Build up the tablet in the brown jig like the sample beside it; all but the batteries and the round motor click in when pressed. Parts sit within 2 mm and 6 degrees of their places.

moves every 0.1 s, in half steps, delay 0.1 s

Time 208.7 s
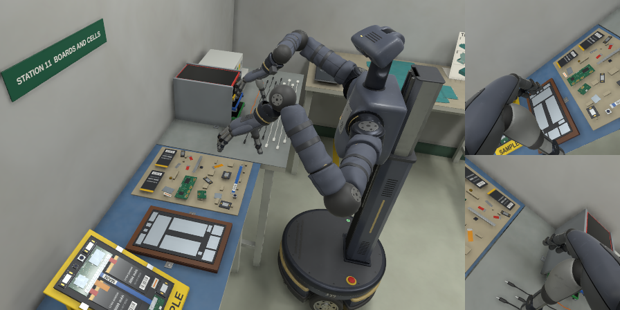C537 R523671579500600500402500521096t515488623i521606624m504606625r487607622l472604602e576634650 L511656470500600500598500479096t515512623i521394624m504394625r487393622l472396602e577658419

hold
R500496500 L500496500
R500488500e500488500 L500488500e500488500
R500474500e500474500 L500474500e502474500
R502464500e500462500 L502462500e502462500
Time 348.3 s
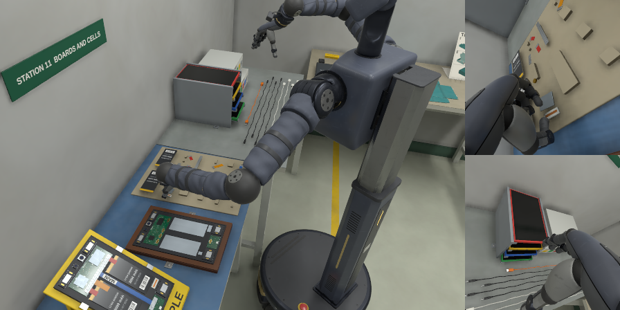C537 R534629603500600500432500574096t515488623i521606624m504606625r487607622l472604602e618592630 L445729494469595505487501401010t517471606i518435608m507456574r490460566l479461559e511654423

hold
L498508498500502498500
L497516497500504498500
L500520498
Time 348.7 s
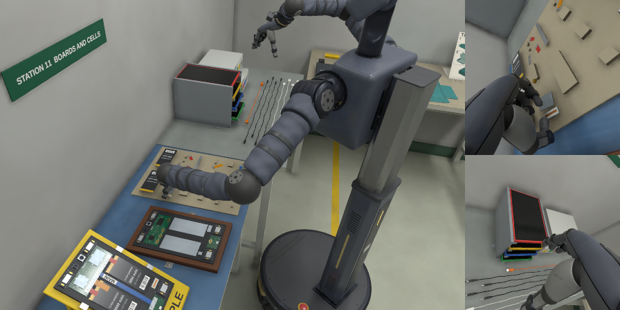C537 R535629603500600500432500574096t515488623i521606624m504606625r487607622l472604602e618592630 L445729494468595506486501401010t517471606i518435608m507456574r490460566l479461559e511655424

L502520500
L502512500
hold
hold
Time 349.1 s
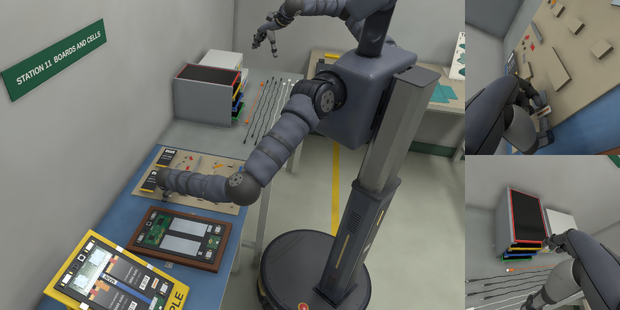C537 R535629603500600500432500574096t515488623i521606624m504606625r487607622l472604602e618592630 L445734493469595506484502401010t517471606i518435608m507456574r490460566l479461559e512658425

Lt500495500i500505500
hold
Li500505500
Li501505500
Lt500499500i501505500
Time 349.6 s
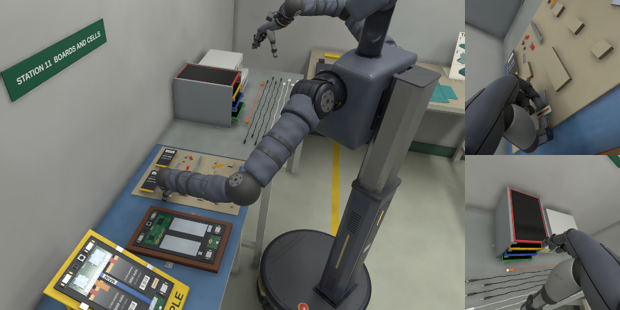C537 R535629603500600500432500574096t515488623i521606624m504606625r487607622l472604602e618592630 L445734493469595506484501401003t517466606i518440608m507456574r490460566l479461559e512657425

Lt500499500i501505500
Lt500502500i500501499
Lt500499499i500503498m500500499r500500499l500500499
Lt501496497i501504497m500500497r500500497l500500497
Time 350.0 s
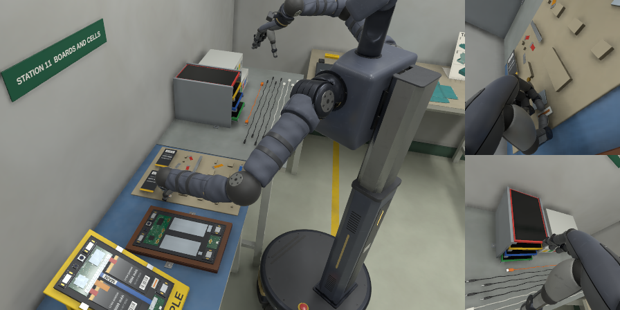C537 R535629603500600500432500574096t515488623i521606624m504606625r487607622l472604602e618592630 L445733494469595506484501401001t517466607i519444609m507456574r490460566l479461559e512657425

hold
Lt501495497i501505498m500500497r500500497
Lt500495498m500500497r500500497l501499498
Lm500500497l501499498
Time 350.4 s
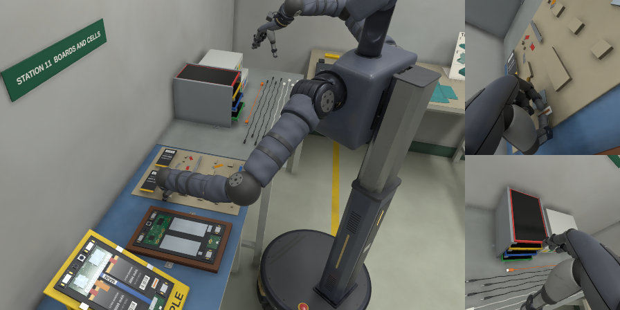C537 R535629603500600500432500574096t515488623i521606624m504606625r487607622l472604602e618592630 L445734493469595506484501401001t518466606i519443608m507456571r490460563l479460557e512657425

Lm500500497r500500497l500499498
hold
L500496500m500500497r500499497l500500498
L500490500
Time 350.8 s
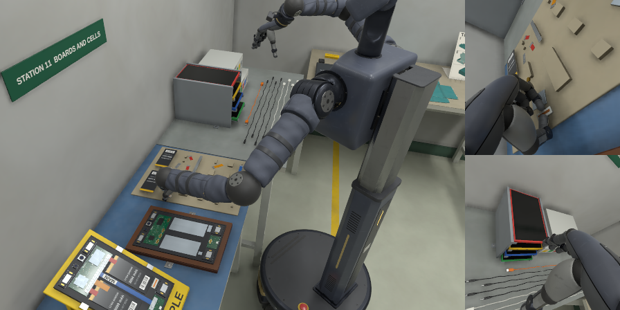C537 R535629603500600500432500574096t515488623i521606624m504606625r487607622l472604602e618592630 L445733493469595506484501401001t518466606i519443608m507456567r490460560l479459554e512657425

L500482500m500500497r500499498l500499498
L500476500
L506470492500494498500m500499498r500499498l500499498
L518466481501482496500e506448464
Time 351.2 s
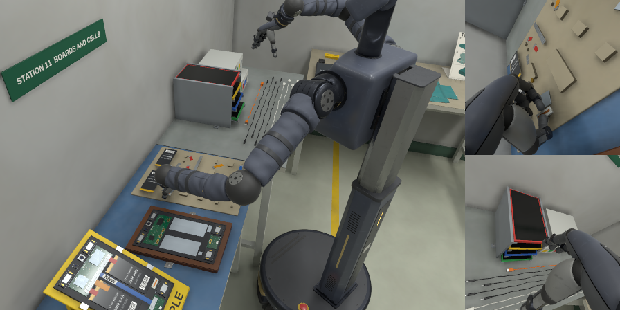C537 R534629603500600500432500574096t515488623i521606624m504606625r487607622l472604602e618592630 L445730493469595506484501401001t517466606i519444608m507456564r490459557l478459552e512655424

L534474468501466494500e516436451
L548488456500454490500r499498499
L555496453501446487500e543458453
L557498452503444487500e580510457
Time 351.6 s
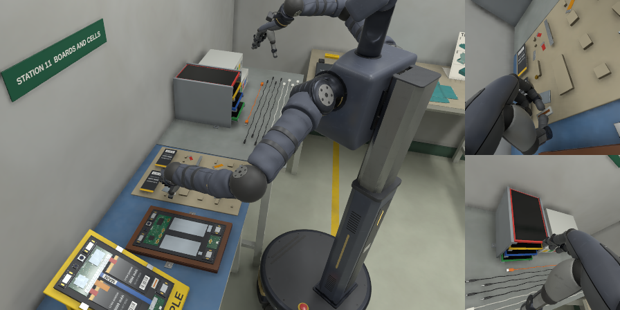C537 R534629603500600500432500573096t515488623i521606624m504606625r487607622l472604602e618592630 L451725487473596500507502400001t517466606i519444609m507455563r490458556l478458551e515643415

L556500448506444488500e619560465
L553500445506442488500e635580480
L553500445506442488500e630568493
L554500447506444490500
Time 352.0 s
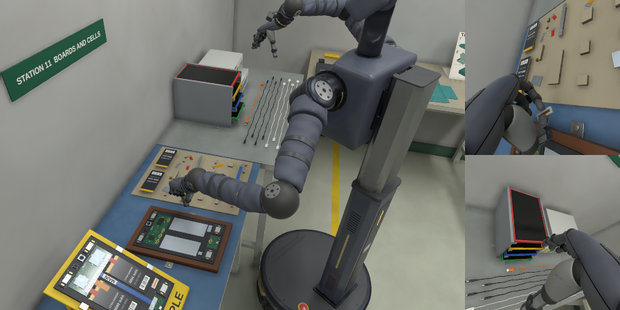C537 R534629603500600500432500574096t515488623i521606624m504606625r487607622l472604602e618592630 L462725477482598495543503410001t517466606i519444609m507455563r490457555l478458551e537651407

L554502447506444492500
L554502447508444492500
L556500446510444491500
L556500446511444493500
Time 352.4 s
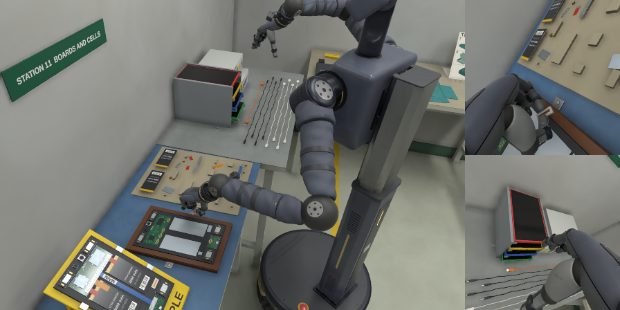C537 R534629603500600500432500574096t515488623i521606624m504606625r487607622l472604602e618592630 L475725464492600495580503440001t517466606i519444609m507455563r490457555l478458551e563661409

L551510452509450496500
L539524464505462497500
L524524478504476499500
L510514491
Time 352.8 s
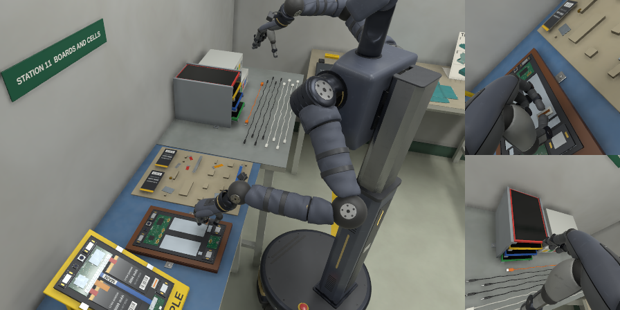C537 R535629603500600500432500574096t515488623i521606624m504606625r487607622l472604602e618592630 L485726454497600500595503470001t517466606i519444609m507455563r490457555l478458551e584667418

hold
hold
hold
L498506500
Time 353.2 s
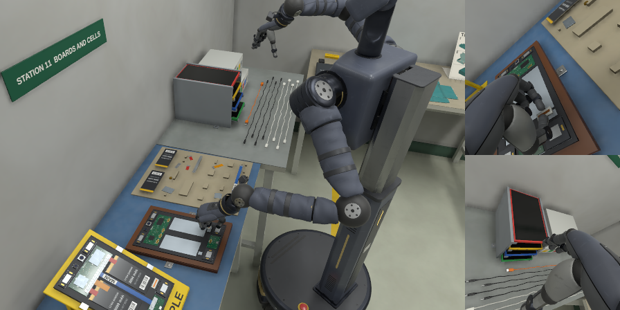C537 R535629603500600500432500573096t515488623i521606624m504606625r487607622l472604602e618592630 L487729453497600501597503477001t517466606i519444609m507455563r490457555l478458551e587668420

L496514499502502500500
L498516498504502499500
L500512498502500500500
hold
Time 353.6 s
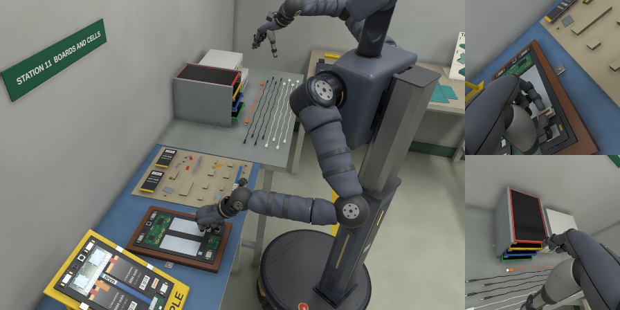C537 R535629603500600500432500574096t515488623i521606624m504606625r487607622l472604602e618592630 L487731453497600502597503476001t517466606i519444609m507455563r490457555l478458551e586668419

hold
hold
L502498500502494498500
L502496500503490497500
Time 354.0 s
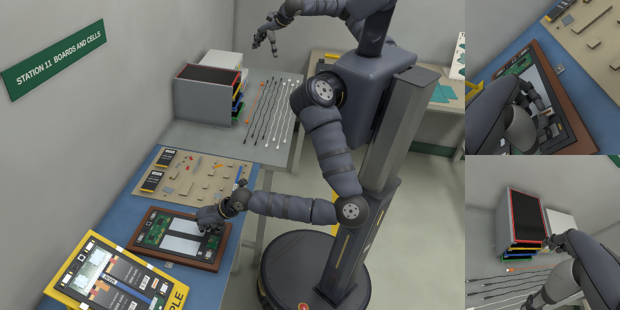C537 R535629603500600500432500574096t515488623i521606624m504606625r487607622l472604602e618592630 L487731452497600502597503476001t517466607i519444608m507455563r490457555l478458551e586668419

L500498500
L500502500
hold
hold
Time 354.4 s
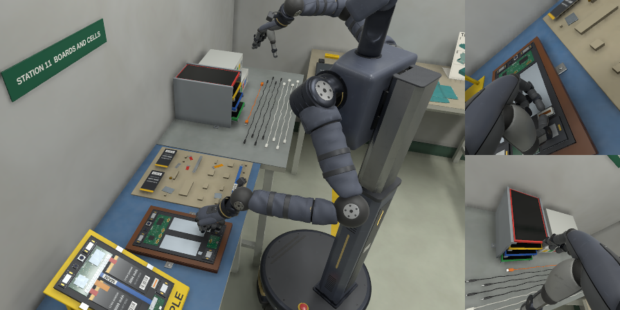C537 R535629603500600500432500574096t515488623i521606624m504606625r487607622l472604602e618592630 L487731452498600504598503481001t517466607i519444608m507455563r490457555l478458551e586670421

hold
Lt500498499i500503499
Lt499500500i500501500
Lt500502500i500498500
Lt500503500i500497500
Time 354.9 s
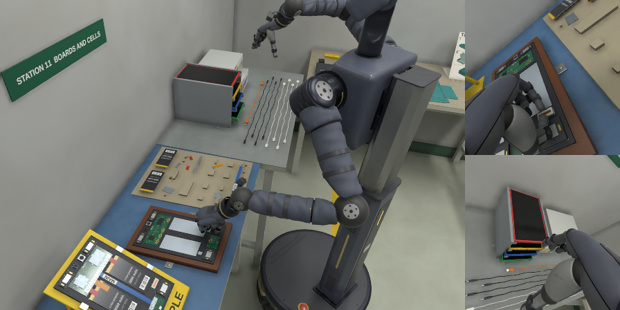C537 R535629603500600500432500574096t515488623i521606624m504606625r487607622l472604602e618592630 L487731452498600504598503481002t517466607i519444609m507455563r490457555l478458551e586670421

Lt500505500i499493500m500500501r500501501l500500501
Lt500502500i499494499m500501505r500502504l500502504
Lm500501506l500501503
Lm500500506r500502506l501502505
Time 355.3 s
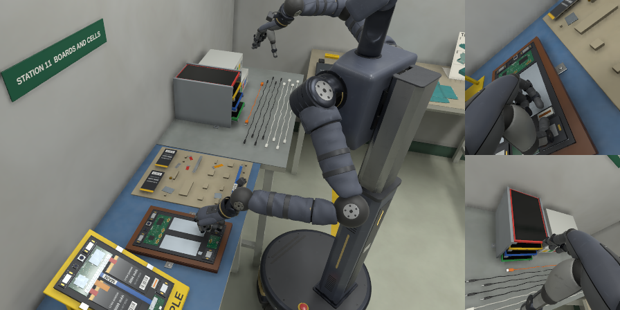C537 R535629603500600500432500574096t515488623i521606624m504606625r487607622l472604602e618592630 L487731452498600504598503480009t517471607i518438608m507456564r490458557l478459552e586670421

Lm499500506r500500504l500500503
Lm499500505r500500502l500500503
Lr500500502l500500502
Li500501500m500500502r500500502
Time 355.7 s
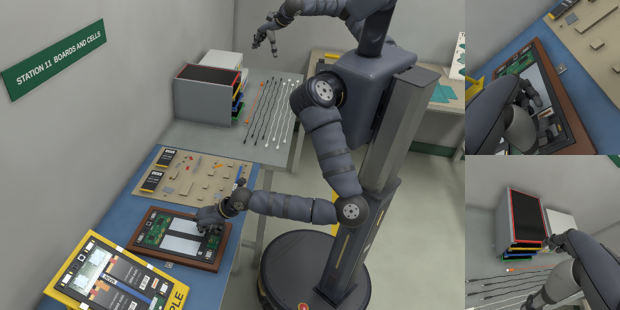C537 R535629603500600500432500574096t515488623i521606624m504606625r487607622l472604602e618592630 L487731452498600504598503481009t517470607i518436608m506456572r490459562l478460557e586670421

Lr500500502l501500501
L502494500500500498500t500508500i499492500r500500502l501500501
L502486500499500496500t498516504i497483503
L502484500499500494500t497519511i498479512
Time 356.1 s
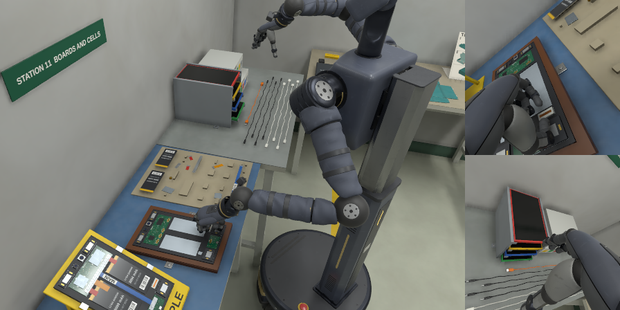C537 R535629603500600500432500574096t515488623i521606624m504606625r487607622l472604602e618592630 L487731452499600504598502481015t517474607i517432608m506456574r490459565l478460559e586669421

L504490499499500494500t497514511l500501501
L508494498497500495500i500493507
L510492498497500495500t500504503
L510490498499500494500
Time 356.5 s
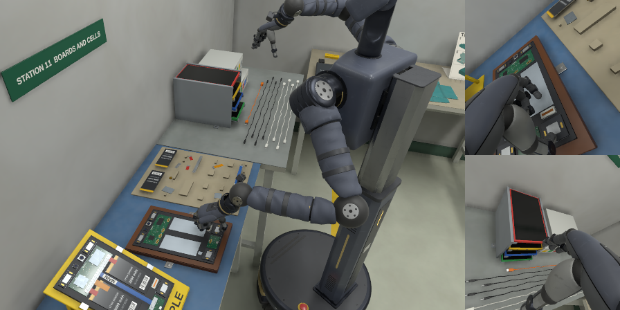C537 R534629603500600500432500574096t515488623i521606624m504606625r487607622l472604602e618592630 L489728452503600502598497480041t514491618i515413620m506456574r490459566l478461560e585668419

L512488497499500494500t501501501
L514488497497500495500
L516488498497500495500
L516490498499500494500
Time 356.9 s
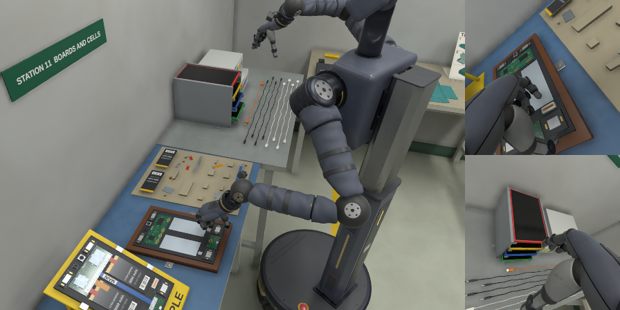C537 R535629603500600500432500574096t515488623i521606624m504606625r487607622l472604602e618592630 L491726451507600500598493481043t515493620i515413620m506456574r490459566l478461560e585666418

L514496497499500494500
L514500497499500494500
L514500497497500495500
L514500497497500495500
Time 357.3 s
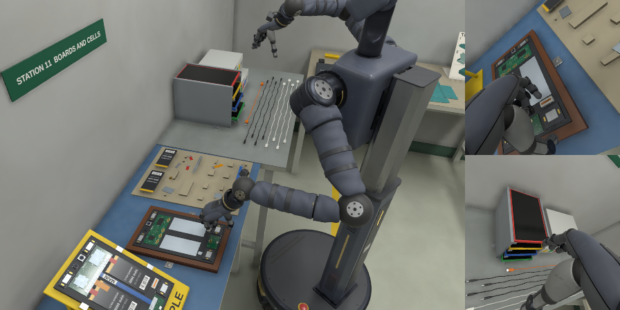C537 R535629603500600500432500574096t515488623i521606624m504606625r487607622l472604602e618592630 L495725451512599499597488481043t515493620i515413620m506456574r490459566l478461560e586664417

L514500499499500494500
L510502500499500496500
L504506499
L502514500
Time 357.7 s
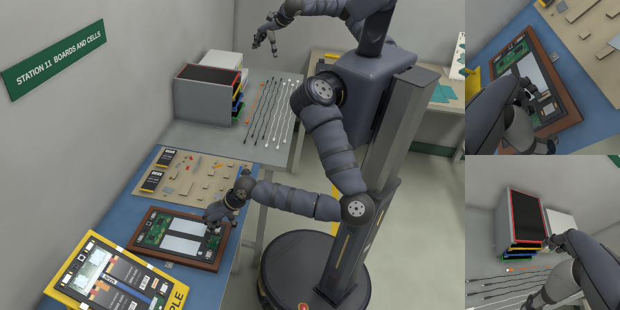C537 R535629603500600500432500574096t515488623i521606624m504606625r487607622l472604602e618592630 L497725450515599497597485481043t515493620i515413620m506456574r490459566l478461560e587663416

L500522500
L500526500
L504532499
L506534499i500497501
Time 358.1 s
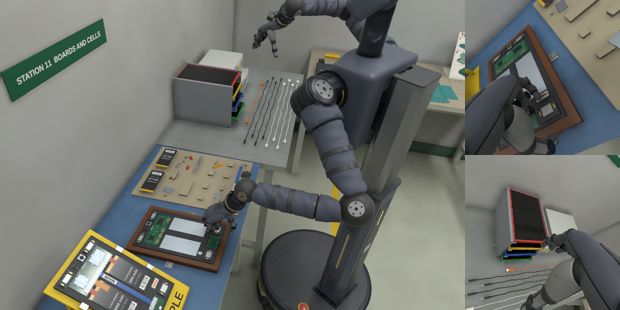C537 R535629603500600500432500573096t515488623i521606624m504606625r487607622l472604602e618592630 L497728451512599498597488481041t515493620i514416619m506456574r490459566l478461560e587665417

Li501495502
L507530496i501494503
Li502493504
Li502492504
L507518496t501495493i502505491
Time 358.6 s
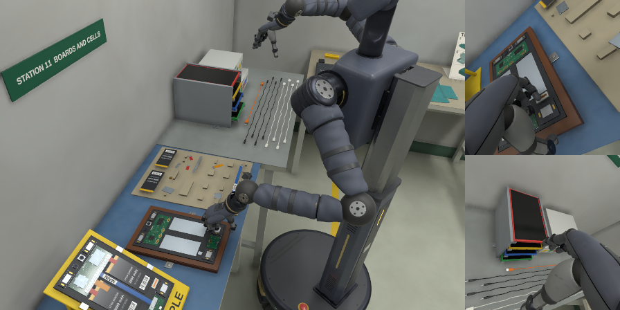C537 R535629603500600500432500573096t515488623i521606624m504606625r487607622l472604602e618592630 L496728451510600498598490481041t515493620i514418618m506456574r490459566l478461560e588665418

L507500496t502488487i502509490
L504484499t501489488e490494492
L500468500t501491493i501509497e493498497
L494470510500508498500t501492498e491512506
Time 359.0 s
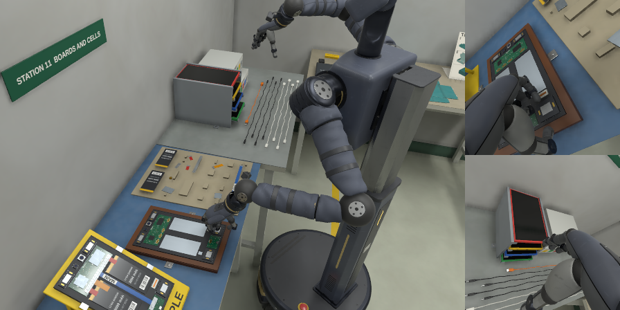C537 R534629603500600500432500574096t515488623i521606624m504606625r487607622l472604602e618592630 L497727450514599498597486481026t516482609i516426609m506456574r490459566l478461560e588664417

L480474529500518500500t501491499i501506499e477532517
L462482548500532502500t500497500i500501499e453534511
L447492565501544504500t499503500i500503499m500500499r500500499l501500499e426522492
L441500575503550505500t500502500i500503500m500500501r500501500l501500500
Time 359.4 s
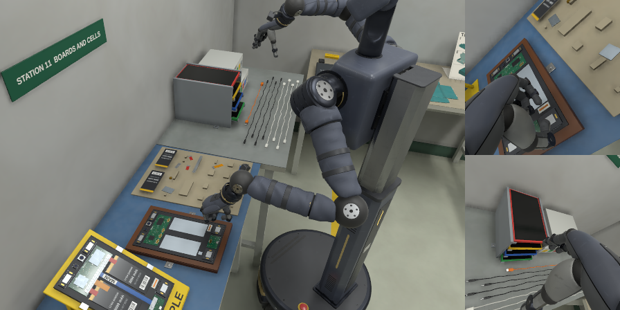C537 R535629603500600500432500574096t515488623i521606624m504606625r487607622l472604602e618591630 L495722454513599496595486472014t517474606i517432608m506456574r490459566l478461560e583669419

L440500579503552505500t500498500m500500501
L442500579505552505500t501496500m500500501r500500501
L442500579505552505500t500499500
L440500579505552505500t500498499i500503499m500500498r500500499l500500499
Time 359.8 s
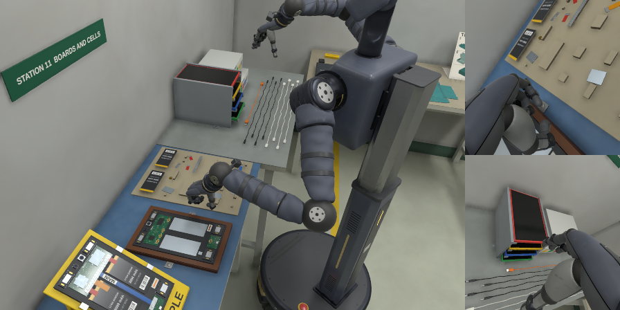C537 R535629603500600500432500574096t515488623i521606624m504606625r487607622l472604602e618592630 L480722473507600494575490435013t517474606i517435608m506457575r490460566l479461560e561671416

L440500577507552505500t500498500i500501500m500500499r501500500l500499500
L440500577507552505500t500499500i500502500r500500499
L440500579507552503500t501499500i500499500m500500501r500500501e390496541
L440498579507552503500i500499500e396500556
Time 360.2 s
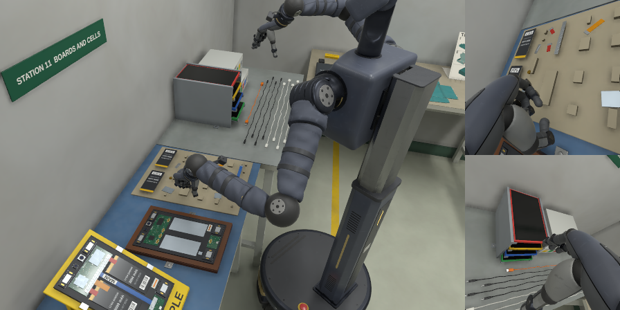C537 R534629603500600500432500574096t515488623i521606624m504606625r487607622l472604602e618592630 L467722490502600496545495411010t517472606i518436608m506457573r491460566l479461559e536669419

L440498577509552502500l500501500e403502569
L439508575508552500500e409506586
L440522577506552501500e416514607
L446530570507546503500
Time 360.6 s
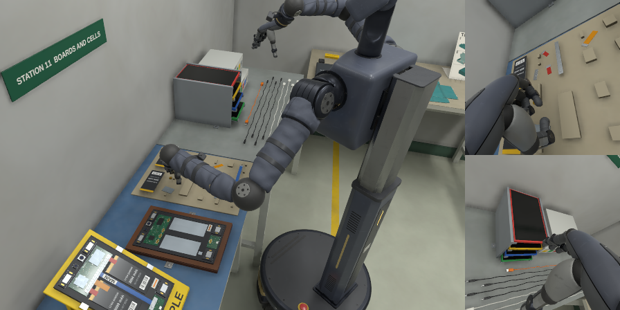C537 R535629603500600500432500574096t515488623i521606624m504606625r487607622l472604602e618592630 L454723507501600500507500400010t518471606i518435608m506457574r490460566l479461560e514669434

L457534555506536501500
L473528535504524501500
L489512517
L498502502
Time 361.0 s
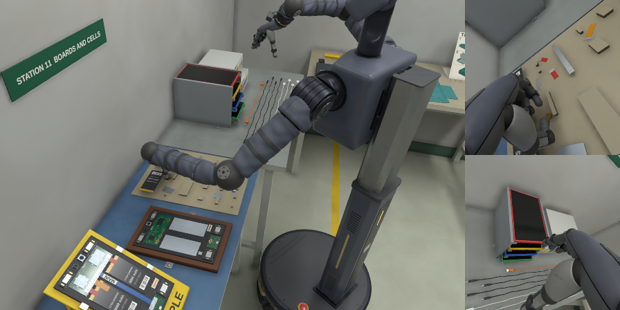C537 R534629603500600500432500574096t515488623i521606624m504606625r487607622l472604602e618592630 L445729519502600504479504402010t518471606i518435608m506457574r490460566l479461560e502671455

hold
hold
L498514498
L496526499
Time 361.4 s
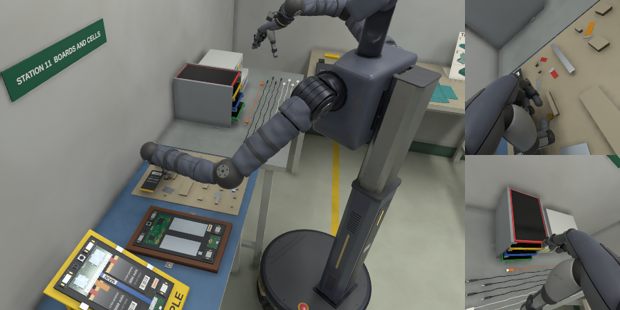C537 R535629603500600500432500573096t515488623i521606624m504606625r487607622l472604602e618592630 L444730519501600504478504402010t518471606i518435608m506457574r490460566l479461560e502671456

L498528500
L500522498
L502512498
hold
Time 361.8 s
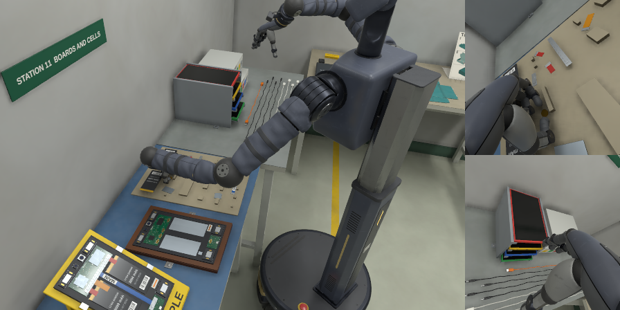C537 R534629603500600500432500574096t515488623i521606624m504606625r487607622l472604602e618592630 L444735519501600504478504402010t518471606i518435608m506457574r490460566l479461560e502672458

hold
L500500500t499495500i500505500
hold
Li501505500
Lt500498500i500505500
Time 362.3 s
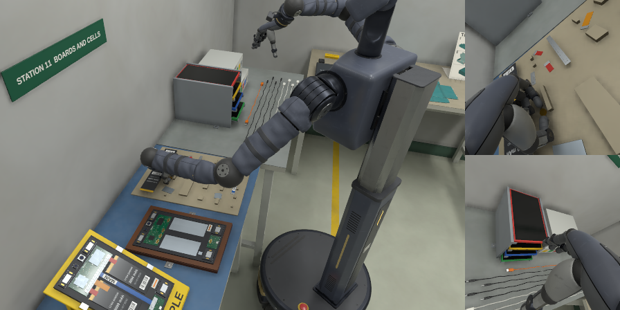C537 R535629603500600500432500574096t515488623i521606624m504606625r487607622l472604602e618592630 L444735519501600504478504402005t517468606i518438608m506457574r490460566l479461560e502672458

Li500505500
Lt500499500i500505500
Lt500498500i500505500
Lt500500499i500502499r500500499
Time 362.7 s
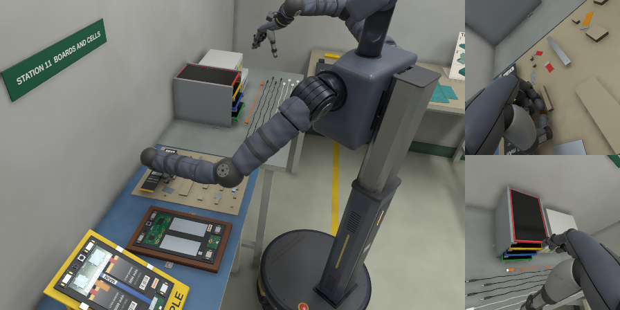C537 R535629603500600500432500574096t515488623i521606624m504606625r487607622l472604602e618592630 L444735519501600504478504402001t517466606i518443608m506457574r490460566l479461560e502672458

Lt501497498i501503497m500500498r500500497l500499498
Lm500500497l501500497
Lt501495498i501505498m500500497r500500497l501499497
Lm500500497r500500497l501499497
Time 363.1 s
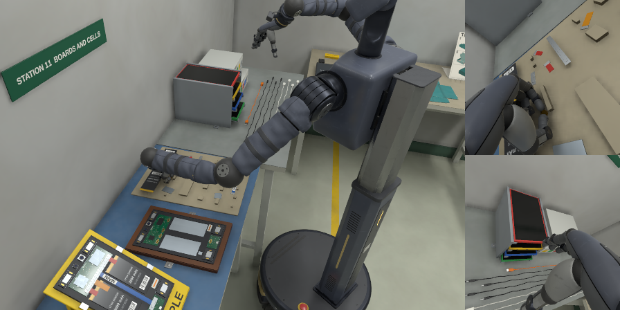C537 R535629603500600500432500574096t515488623i521606624m504606625r487607622l472604602e618592630 L444735519501600504478504402001t517466606i519444608m506457572r490460564l479461558e502672458

Lm500500497r500500497
Lm500500497r500500497l500500498
Lm500500497r500500497l500500498
L500498500
